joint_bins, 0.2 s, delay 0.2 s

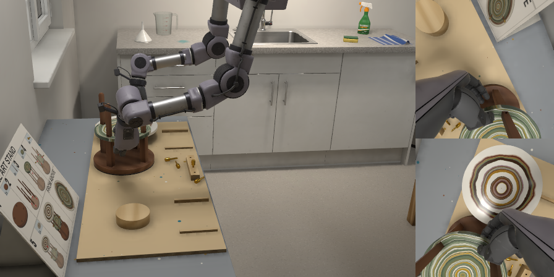R joints -4 8 85 -149 71 -78, 417 -117 943, 32 81 -49, -11 -48 -87, 8, tips 15 36 123, 22 59 125, 5 59 125, -12 43 56, -28 40 50. L joints 9 4 69 -151 75 -92, 465 79 944, 11 -87 -47, 0 -47 88, 26, tips 15 -26 124, 22 -68 125, 5 -67 125, -11 -40 66, -27 -38 59. Torso joints 784. Base. Camera 533 1659 1629, -22 -89 -39, -97 22 3

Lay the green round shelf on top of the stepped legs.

128 128 128 128 128 128 0 128 128 128 128 128 128 128 128 128 128 128 128 128 128 128 128 129 128 129 128 128 69 128 128 128 128 128 128 128 128 128 128 128 128 128 128 128 128 128 128 128
